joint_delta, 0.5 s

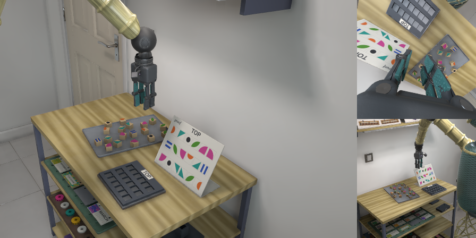R joints 136 -14 -35 114 -130 44 135, 646 -410 259, 0 -1 -100, 25 97 -1, 34. Torso joints 702. Base. Camera -412 -933 825, 83 30 -47, 36 -93 4

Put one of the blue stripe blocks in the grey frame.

R407465532420568492641500
